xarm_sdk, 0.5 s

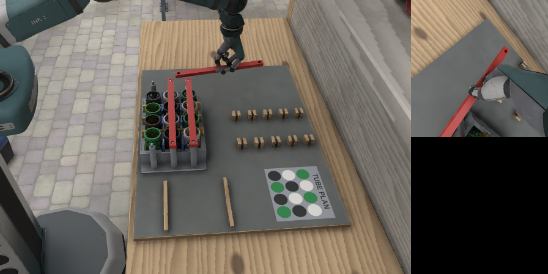R 686 93 126, -59 8 -80, 80 -11 -60, 0, tips 34 53 117, 21 42 64, 5 47 120. Base. Camera 373 -868 843, 20 67 -71, 96 -26 2
arm.set_servo_cartesian([686.5, 93.3, 126.0, -143.4, -0.1, 82.0])
arm.set_gripper_position(0)
arm.move_thumb(34.0, 52.9, 117.5)
arm.move_index(20.9, 42.1, 63.8)
arm.move_middle(4.6, 47.4, 120.1)
base.move(0.0, 0.0, 0.0)

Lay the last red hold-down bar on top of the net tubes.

arm.set_servo_cartesian([638.5, 60.4, 166.5, -144.6, 0.1, 99.4])
arm.move_thumb(29.3, 51.1, 118.9)
arm.move_index(20.7, 41.5, 64.3)
arm.move_middle(4.7, 47.4, 120.0)
base.move(0.1, 0.0, 0.0)
